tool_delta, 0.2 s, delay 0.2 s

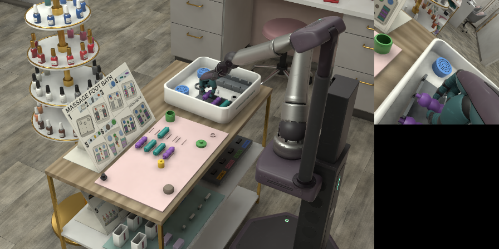R 96 1392 2101, 1 100 0, -84 0 55, 12, tips 15 28 124, 16 63 125, 7 45 62, -10 42 56, -22 42 51. Base. Camera 1474, 0 60 80, 100 0 0

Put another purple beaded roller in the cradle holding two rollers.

R500503506500500502488t501510497i501489497m500500500r500500500l500500500 B500500500
